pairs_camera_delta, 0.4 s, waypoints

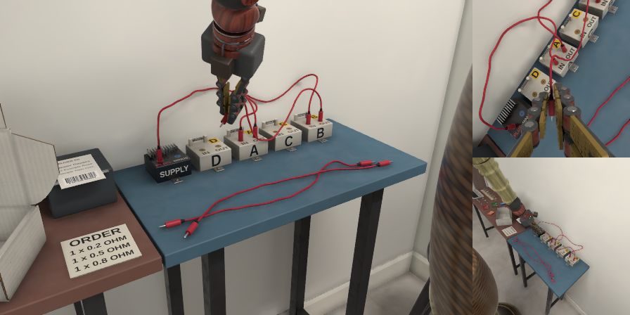R -12 -94 808, -4 53 85, 90 39 -20, 9. Camera 1179, -1 -90 -44

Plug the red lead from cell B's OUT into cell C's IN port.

position x=+58 y=-60 z=+20 rotation rx=+23.4 ry=-5.5 rz=-9.7 grip=-9
